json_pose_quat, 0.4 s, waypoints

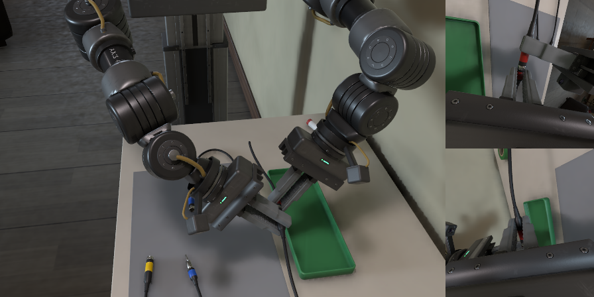R 754 65 122, 26 79 -55, -1 -57 -82, 12. L 705 78 123, 11 -59 -80, -14 -81 57, 11. Camera 1175 -84 634, -77 11 -63, 14 99 0
{"right": {"position": [0.754, 0.065, 0.122], "rotation": [0.461, -0.877, 0.066, -0.116], "gripper": 0.012}, "left": {"position": [0.705, 0.078, 0.123], "rotation": [0.305, 0.948, -0.051, 0.074], "gripper": 0.011}}

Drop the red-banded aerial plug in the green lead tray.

{"right": {"position": [0.754, 0.066, 0.123], "rotation": [0.461, -0.877, 0.065, -0.116], "gripper": 0.000}, "left": {"position": [0.688, 0.079, 0.120], "rotation": [0.304, 0.948, -0.051, 0.074], "gripper": 0.000}}
